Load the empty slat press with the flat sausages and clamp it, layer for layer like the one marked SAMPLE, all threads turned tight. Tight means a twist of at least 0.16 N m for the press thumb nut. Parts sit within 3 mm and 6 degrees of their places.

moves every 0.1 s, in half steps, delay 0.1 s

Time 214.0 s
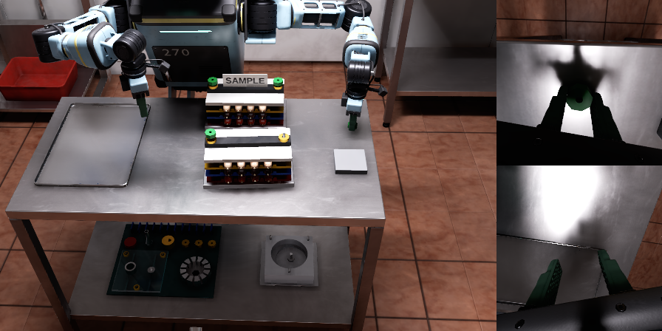C544 R418753576500600500548500412050e351715610 L578806617500600500475500403030e586745693

R605508481499402498500e595500474 L455432454
R602516480499404498500 L439426436500502500500
R604520479499402498500 L429424425500504500500
R603530482500402500500 L426430424500504500500
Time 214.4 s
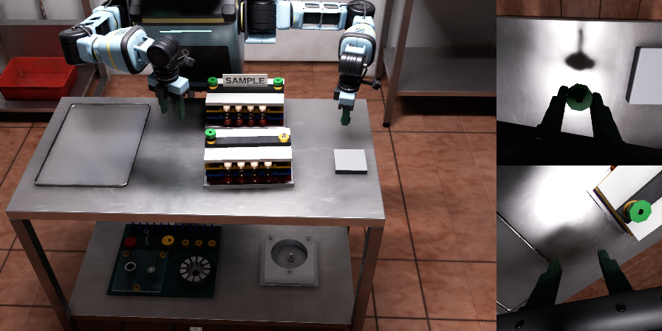C544 R441756572500600500594500467050e373716605 L566791604500600500474500404030e588739678

R599532483499406498500 L423434423500506500500
R585536485499422498500 L419438423500514500500
R562532488499446498500 L416442422500518500500
R531520492497472499500 L410450422500514500500e463448398
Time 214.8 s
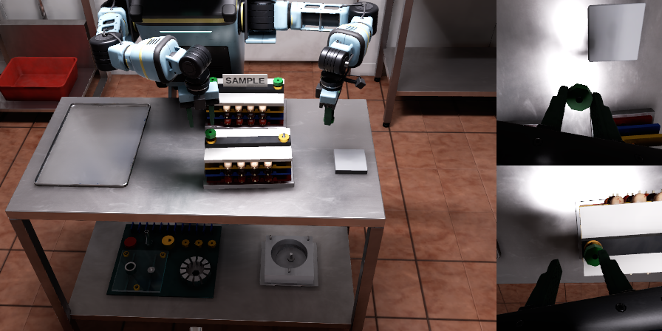C544 R458762569500600501598500519050e389720605 L552779590501600500467500406030e586731661

R509508496498490501500 L404456425498508501500e456448403
R499500498 L403460427498504501500e445452403
L405468431e439458408
L421478444
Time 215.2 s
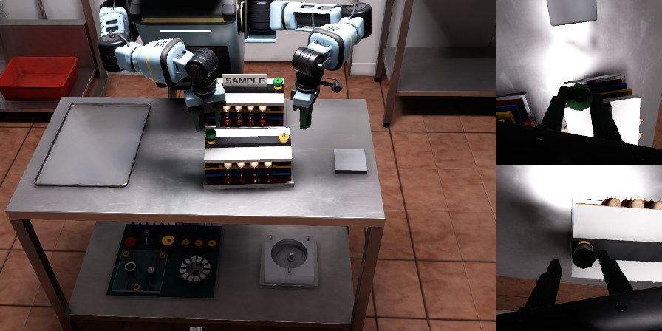C544 R460764568500600500596500527050e394721606 L529769572501600500462500408030e573718635

L442484459
L472492479
L491496493
hold
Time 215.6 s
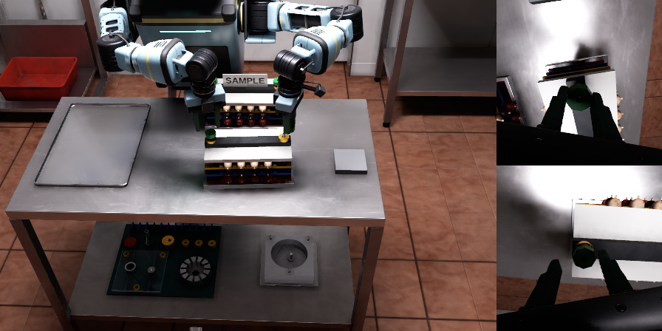C544 R460764568500600500596500527050e394721606 L521767566501600500462500408030e567716628

hold
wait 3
R502500499
hold
hold
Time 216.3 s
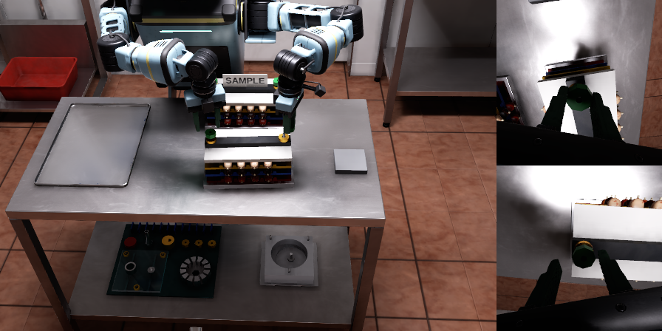C544 R460764568500600500596500527050e394721606 L521767566500600499462500408030e567716628

hold
R506512498499488498491 L487508505
R511522495499478498500 L479516511501500502500
R509530496500484500500 L481518508
R504530498 L491516504
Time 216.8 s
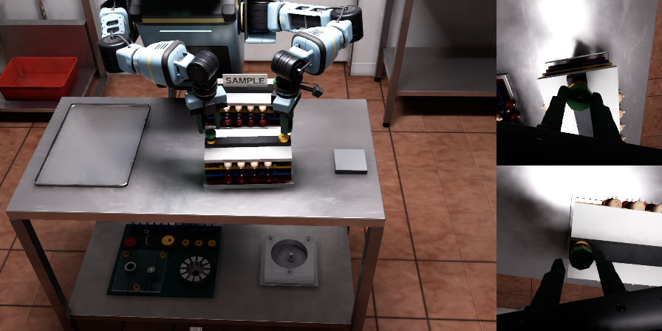C544 R461766567500600499594500535041e395722606 L519768567500600500462500408030e567716627

R502520499 L496518502
R500506500500500500486 L500516500
L500510500
R501502502
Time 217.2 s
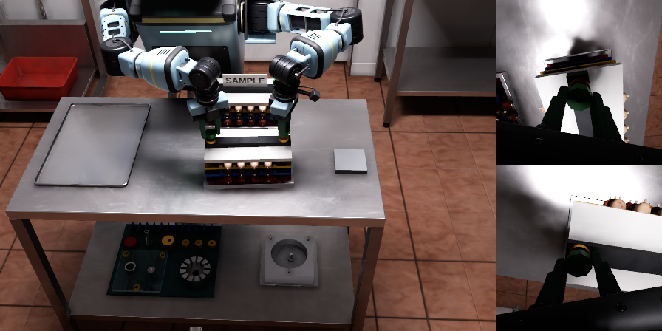C544 R462771567500600500593500537031e395724605 L517772567500600500462500408030e567718627

hold
R500502500502500499495
hold
hold
R501502502500548500500 L502504499500546500506
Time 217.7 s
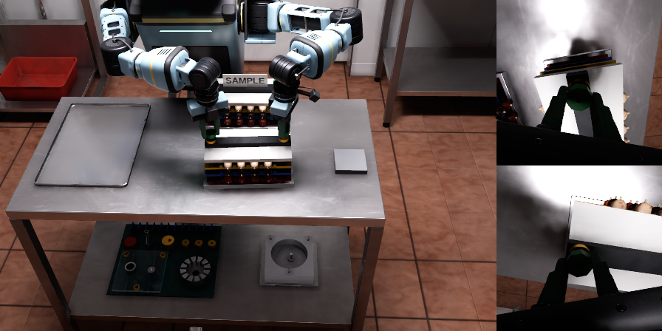C544 R462771567500600500593500537031e395725605 L517772567500600500462500408030e567718627

R501502502500598500500 L502502499500590500500e501500502
R501502502500618500500 L502502499499608498500
R501502502500620500500 L502502499499610498500
R501502502500620500500 L502502499500612500500e503508501
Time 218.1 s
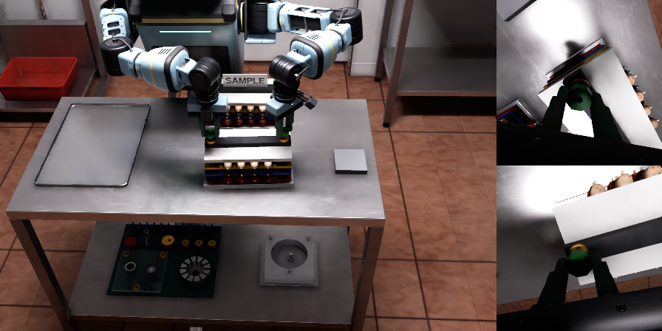C544 R462771567500600500596500472031e395724605 L517772567500600500415500447031e567719627

R501502502500620500500 L502502499500610500500
R501502502500620500500 L502502499499610498500
R500502500500622500500 L502502499497610499500e502504499
R500502500500620500500 L502502499498608501500
